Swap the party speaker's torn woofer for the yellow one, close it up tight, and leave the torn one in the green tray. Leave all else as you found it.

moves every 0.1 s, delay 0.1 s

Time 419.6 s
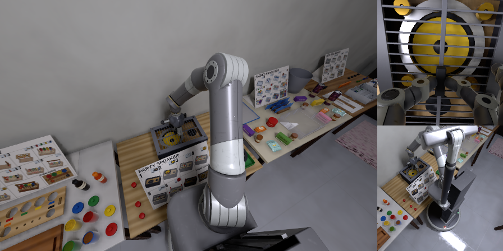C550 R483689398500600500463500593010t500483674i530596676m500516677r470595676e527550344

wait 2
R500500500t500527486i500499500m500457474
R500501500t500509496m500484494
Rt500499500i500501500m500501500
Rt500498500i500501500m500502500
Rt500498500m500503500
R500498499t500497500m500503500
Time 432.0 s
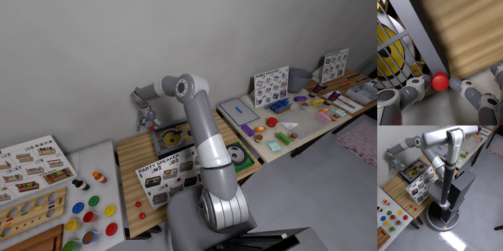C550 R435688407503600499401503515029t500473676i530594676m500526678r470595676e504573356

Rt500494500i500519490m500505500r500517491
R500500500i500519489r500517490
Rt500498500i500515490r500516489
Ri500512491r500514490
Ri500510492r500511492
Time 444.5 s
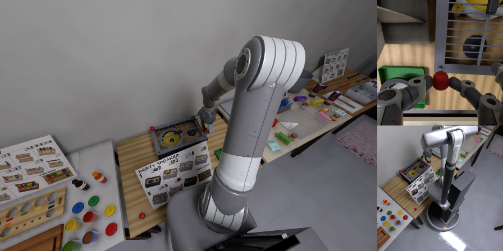C550 R530672390500600499463501593025t500476676i530595676m500524678r470595676e541534321

R503518501
hold
R499500500
hold
hold
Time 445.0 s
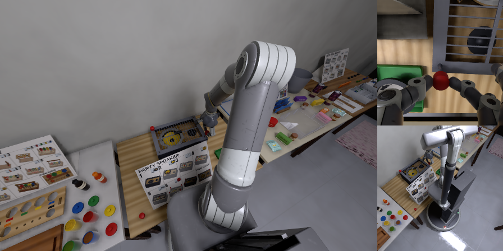C550 R533681391500600500463500593025t500476676i530595676m500524678r470595676e542538327

hold
R497502497501500501500
R495505495502500502500
R494506495501500502500
R494507495
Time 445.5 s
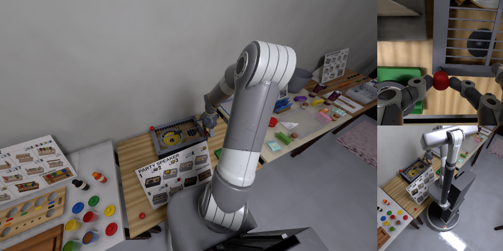C550 R532682390499600502463498593025t500476676i530595676m500524678r470595676e543537326

R496507497
R499506499
R500506500e504504505
R500507500
R500506500
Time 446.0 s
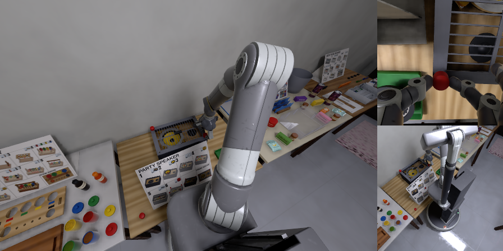C550 R530686389498600501463498593025t500476676i530595676m500524678r470595676e543539328

R499504500
R500502500
hold
hold
hold
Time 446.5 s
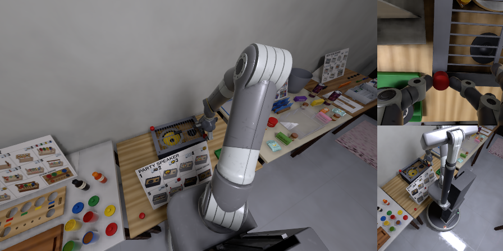C550 R530688389498600502463498593026t500476676i530595676m500525678r470595676e544540330

Rt500504499m500492498
Rt500501500m500499500
Rt500498500m500501500
Rt500497500m500503500
Rt500496500m500503500
Rt500492500i500509496m500506500r500508496
Ri500516492m500504500r500517491
Ri500517490r500517490
Ri500516489r500516489
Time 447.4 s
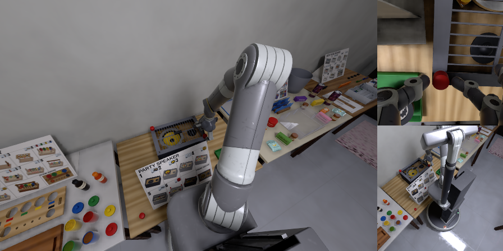C550 R530688389498600502463498593039t500468676i530603672m500531678r470603672e544540330

Ri500514490r500514490
hold
Ri500506495r500506495
Rr500502498
Ri500502498r500502498
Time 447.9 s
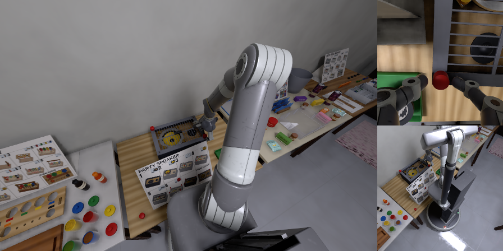C550 R530688389498600502463498593042t500466676i530623659m500531678r470623658e544540330

R500497500r500504496
R500492500
R500488498
R501486496499500499500
R504488491498500498500r500504496
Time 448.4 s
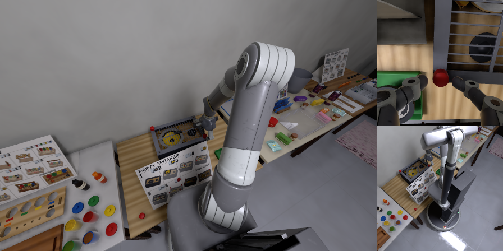C550 R530685389498600502463498593042t500466676i530624657m500531678r470622659e543538327

R506492486
R506498485
R504503490
R502507495
R501508499
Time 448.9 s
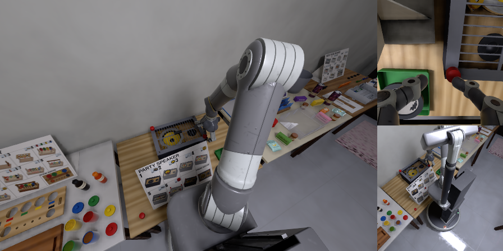C550 R533682383500600500463500593042t500466676i530624657m500531678r470622659e542535323

R500508499
R500509499
R501509499m500502501
R501508498m500503502
Rm500503503
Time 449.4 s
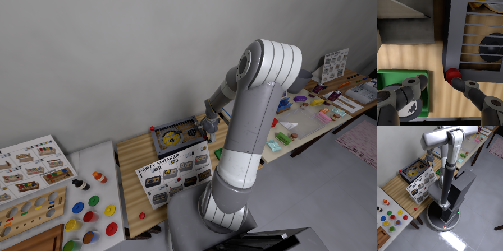C550 R533684383499600502463498593040t500466676i530624657m500529676r470622659e543536324

Rm500504504
hold
Rm500504504
hold
R500504498m500505504
R500498498
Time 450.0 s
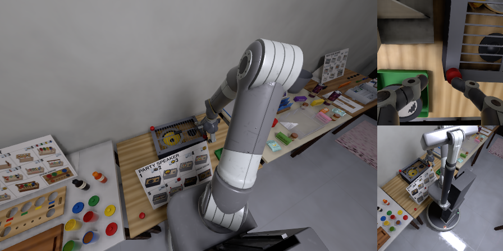C550 R533684383499600502463498593041t500466676i530624657m500530677r470622659e543536324

R499490505498496500500
R496483518498489500500m500504502
R493484532499482499500m500499499
R490492545500475499500m500497498
R488498552500471500500
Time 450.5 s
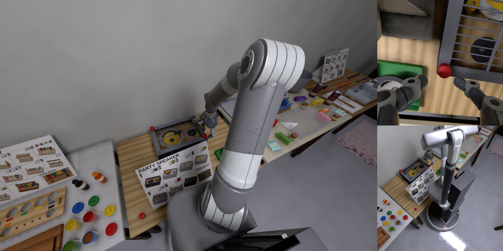C550 R531678390500600500449500586045t500466676i530624657m500534680r470622659e543536324

R488499554500469500500
R489499554500469500500m500500499
R488499553501469500500
R488500553501470500500
R488502553501470500500
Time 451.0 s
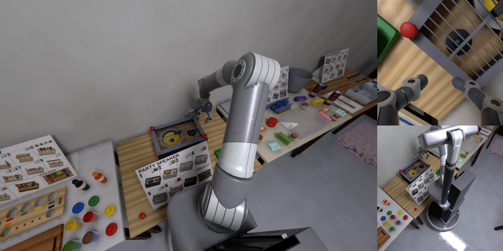C550 R525677419500600499410500543042t500466676i530624657m500531678r470622659e547551342

R489507552501470500500e498542533
R489513551501470500500
R490521548501472500500
R489530544502475500500
R491538536502480500500
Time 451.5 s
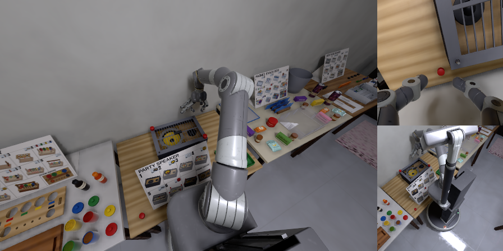C550 R519682447500600498401499487042t500466676i530624657m500532678r470622659e543576360

R495546526502486500500
R497550516502491500500
R498551507
R499547502502499500500
R500540501
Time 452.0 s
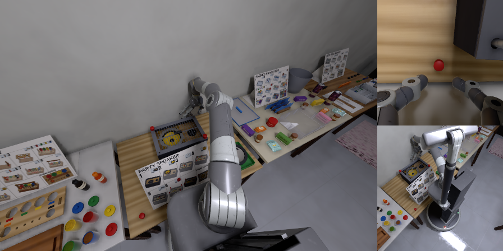C550 R516707459500600499407499464042t500466676i530624657m500532678r470622659e535604370

R500527501
R500512500
hold
hold
R500500500500500500500
